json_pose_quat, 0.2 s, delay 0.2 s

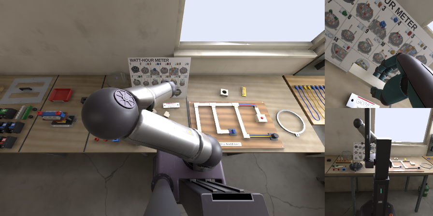R 450 143 1014, 5 -1 -100, 100 1 5, 18, tips 15 30 124, 24 63 125, 6 63 125, -10 43 56, -22 42 51. Base. Head 0 63. Camera 4 156 1658, 45 0 -89, 0 -100 0
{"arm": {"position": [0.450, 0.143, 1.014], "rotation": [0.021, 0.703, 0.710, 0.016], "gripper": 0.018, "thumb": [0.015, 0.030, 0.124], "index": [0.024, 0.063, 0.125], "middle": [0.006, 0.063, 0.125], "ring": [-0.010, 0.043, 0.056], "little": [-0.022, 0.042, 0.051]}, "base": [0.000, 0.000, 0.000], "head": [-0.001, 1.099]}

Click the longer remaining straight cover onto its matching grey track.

{"arm": {"position": [0.472, 0.005, 1.015], "rotation": [0.031, 0.704, 0.709, 0.025], "gripper": 0.004, "thumb": [0.018, 0.050, 0.117], "index": [0.023, 0.054, 0.122], "middle": [0.006, 0.053, 0.121], "ring": [-0.010, 0.043, 0.055], "little": [-0.021, 0.042, 0.051]}, "head": [-0.001, 1.097]}
